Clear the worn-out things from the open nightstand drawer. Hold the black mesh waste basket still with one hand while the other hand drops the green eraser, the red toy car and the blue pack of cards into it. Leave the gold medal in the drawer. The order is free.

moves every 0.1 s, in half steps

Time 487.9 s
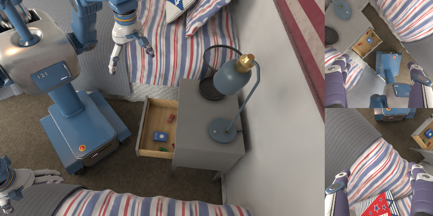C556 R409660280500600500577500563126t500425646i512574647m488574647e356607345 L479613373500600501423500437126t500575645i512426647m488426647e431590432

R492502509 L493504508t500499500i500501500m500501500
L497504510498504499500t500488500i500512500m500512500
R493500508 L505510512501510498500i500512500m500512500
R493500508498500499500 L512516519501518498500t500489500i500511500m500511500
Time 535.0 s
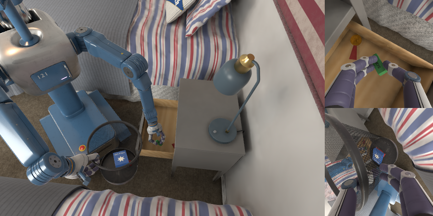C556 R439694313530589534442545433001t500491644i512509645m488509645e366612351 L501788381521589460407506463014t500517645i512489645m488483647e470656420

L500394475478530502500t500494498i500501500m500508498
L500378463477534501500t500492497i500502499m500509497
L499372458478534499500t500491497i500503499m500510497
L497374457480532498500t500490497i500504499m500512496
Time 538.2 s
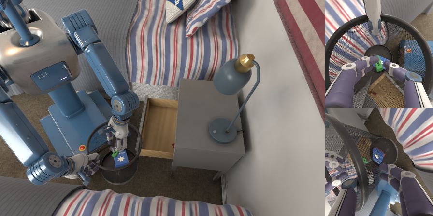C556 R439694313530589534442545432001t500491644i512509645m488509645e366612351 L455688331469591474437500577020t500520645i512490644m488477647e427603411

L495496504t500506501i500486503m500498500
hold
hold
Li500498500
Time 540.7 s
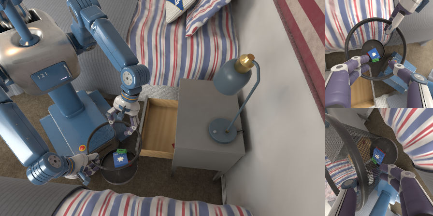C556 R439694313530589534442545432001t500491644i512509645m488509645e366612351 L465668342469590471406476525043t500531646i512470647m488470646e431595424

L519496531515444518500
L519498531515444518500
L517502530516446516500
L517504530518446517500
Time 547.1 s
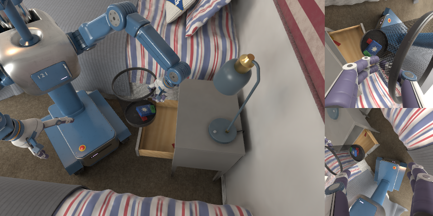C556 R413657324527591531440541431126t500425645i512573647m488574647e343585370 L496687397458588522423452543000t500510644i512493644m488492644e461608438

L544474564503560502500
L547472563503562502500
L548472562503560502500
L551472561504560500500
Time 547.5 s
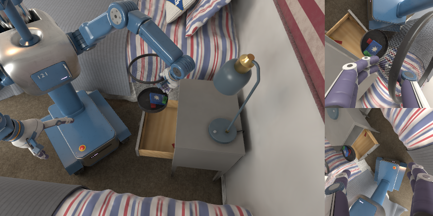C556 R413657324527591531440541431126t500425645i512573647m488574647e343586370 L507683410472588538449453572000t500510644i512493644m488492644e462608441

L554474558504560500500
L555474557504560500500
L559476554504560500500
L562480553504562500500
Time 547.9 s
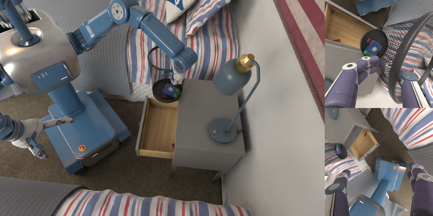C556 R413657324527591531440541431126t500425645i512573647m488574647e343586370 L521679421491588546484453587000t500510644i512492644m488492644e462606446

L566484554505562498500
L565488551505560498500
L566488549505560498500
L567490547504562498500
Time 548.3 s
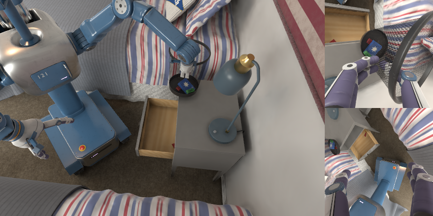C556 R413657324527591531440541431126t500425645i512573647m488574647e343586370 L536678431512588546523453585000t500510644i512493644m488492644e464606454

L567492545504562498500
L563492543505560496500
L562492537505560496500
L557494533505560496500
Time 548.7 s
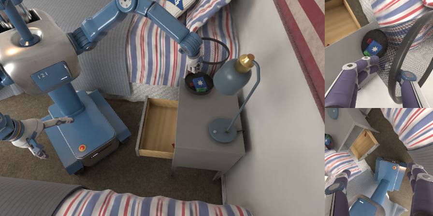C556 R413657324527591531440541431126t500425645i512573647m488574647e343586370 L551678438530588536557453568000t500510644i512493644m488492644e466607465

L550496526505556496500
L539498520503550495500
L529498514502544497500
L520500509502536497500
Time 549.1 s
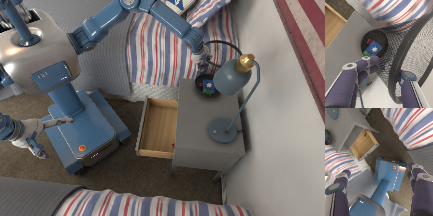C556 R413657324527591531440541431126t500425645i512573647m488574647e343586370 L560680440541588523577453544000t500510644i512492644m488492644e468610474

L512504507501522498500
L504512505500514500500
L499518506498508503500
L494520506498502503500
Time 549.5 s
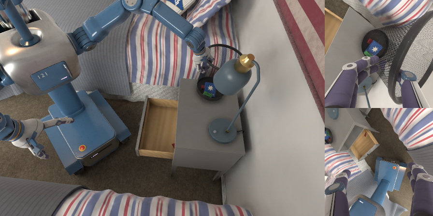C556 R413657324527591531440541431126t500425645i512573647m488574647e343586370 L562684441540590518582457537000t500509644i512493644m488492644e470613476

L494520506498500503500t500482490i500516492m500512495
L494520506498500503500
L494512506
L493506508500498500500
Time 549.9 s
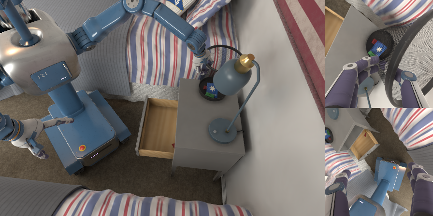C556 R413657324527591531440541431126t500425645i512573647m488574647e343585370 L563687440538591517583459537000t500509644i512494644m488493644e471615475

hold
hold
hold
hold
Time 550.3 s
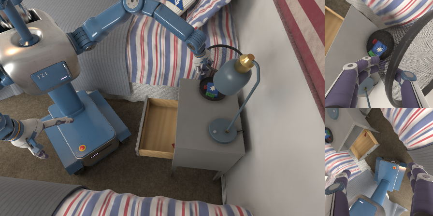C556 R413657324527591531440541431126t500425645i512573647m488574647e343585370 L563688441538591517583459538000t500509644i512494643m488494644e471615475

R498500503 L493500505
hold
hold
hold
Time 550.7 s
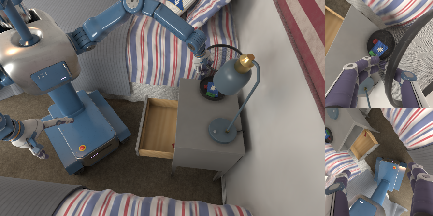C556 R413657324527591531440541431126t500425645i512573647m488574647e343586370 L563688440538591517583459538000t500509644i512494643m488494643e471615475

L493502508499500502500t500490496i500508497m500506498
Lt500501500i500501500m500501500
Lt500502500i500498500m500498500
Lt500503500i500496500m500495500
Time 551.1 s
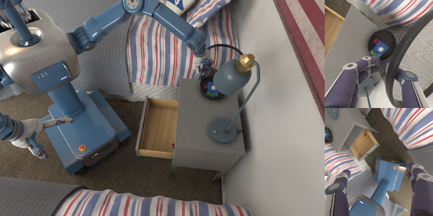C556 R413657324527591531440541431126t500425645i512573647m488574647e343586370 L563688441537591517583459538002t500513645i512494643m488493644e471615475

Lt500510500i500487501m500487501
Lt500520500i500479503m500479503
Lt500521499i500480502m500481502
Lt500514500i500486502m500487502
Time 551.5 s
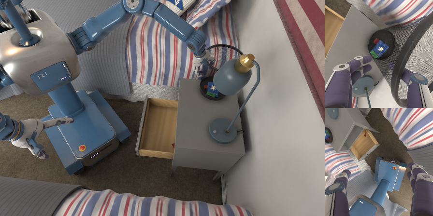C556 R413657324527591531440541431126t500425645i512573647m488574647e343586370 L562688440537591517583459538042t500533645i512474646m488474646e471615475

L494496506t500503501
Lt500498501
Lt500497500m500498500
Li500499500
hold
L493496508
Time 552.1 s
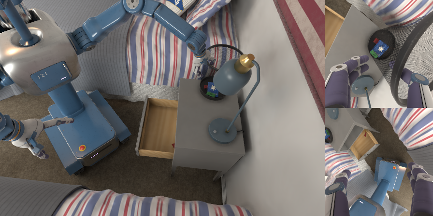C556 R413657324527591531440541431126t500425645i512573647m488574647e343586370 L563688440537591517583459538046t500532645i512469647m488469647e471615475

hold
hold
L493488508t500503500i500497500m500497500
L492472507
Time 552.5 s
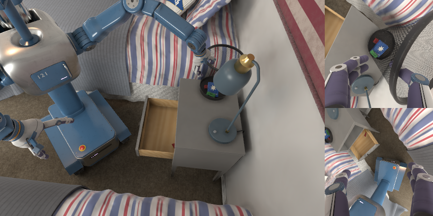C556 R413657324527591531440541431126t500425645i512573647m488574647e343586370 L563686440537591516583459538048t500533645i512468647m488468647e471615475

L488452505i500497500
L486434504
L485420505
L485414510
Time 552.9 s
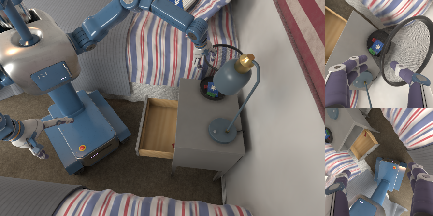C556 R413657324527591531440541431126t500425645i512573647m488574647e343586370 L561672440537591516583459538051t500535645i512466647m488466647e468610475

L490422529t500512500i500488500m500488500
L495436553t500523500i500476500m500476500
L500448573t500533500i500469500m500469500
R498498503 L501458583t500527501i500469500m500469500
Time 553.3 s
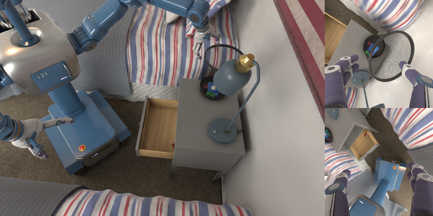C556 R413657324527591531440541431126t500425645i512573647m488574647e343586370 L561659451537591516583460538103t500561646i512441648m488441648e465608480

L500462581t500517500i500480499m500480499
L499466575
L498472564t500506499
L497478549t500504499
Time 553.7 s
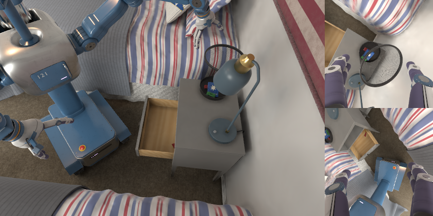C556 R413657324527591531440541431126t500425645i512573647m488574647e343586370 L563652465537592516583460538126t500575646i512426647m488426647e464610488

L496486532t500502500
hold
Lt500499500
hold
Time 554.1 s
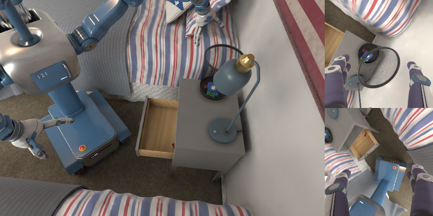C556 R413657324527591531440541431126t500425645i512573647m488574647e343586370 L563651467537591517583459538126t500575646i512426647m488426647e464611489

hold
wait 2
L493502505
L494502503
hold
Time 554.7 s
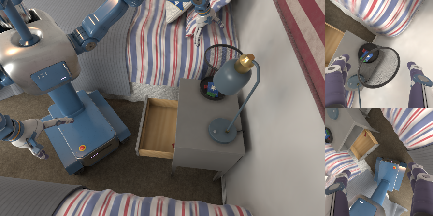C556 R413657324527591531440541431126t500425645i512573647m488574647e343586370 L563651467537591517583459538126t500575645i512426647m488426647e465611489

L493500505
hold
hold
hold
